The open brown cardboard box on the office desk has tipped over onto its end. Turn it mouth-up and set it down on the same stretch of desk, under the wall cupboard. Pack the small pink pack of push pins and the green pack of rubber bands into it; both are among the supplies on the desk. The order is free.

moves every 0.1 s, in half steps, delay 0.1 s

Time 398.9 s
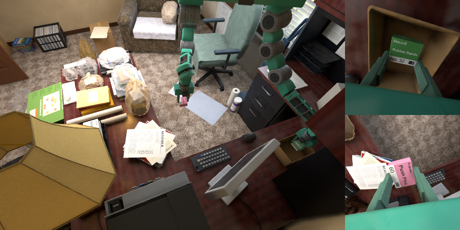C556 R516733433500600500599500517048e523698523 L711795386500600501537501407058e665700462

L499544498
L499530498
L500522500
L500520500500500500519
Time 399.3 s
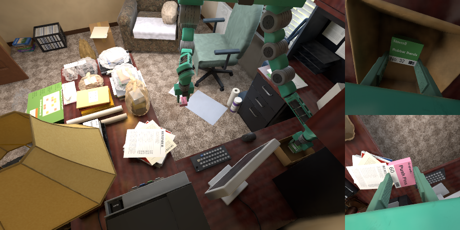C556 R516733433500600500599500517048e523698523 L711803386500600501537500407058e666698458

L500512500
hold
hold
hold
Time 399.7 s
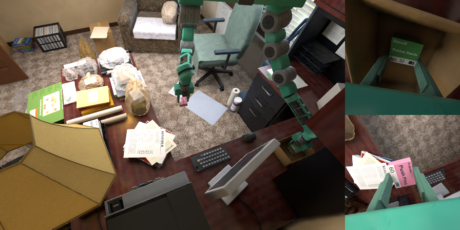C556 R516733433500600500599500517048e523698523 L711804386500600501537500407063e667697457

hold
hold
hold
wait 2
L500472500
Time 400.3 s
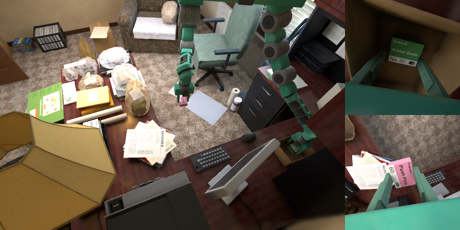C556 R516733433500600500599500517048e523698523 L711804386500600501537500407077e667697457

L500440500
L500416500
L498402501500500500500
L493394507
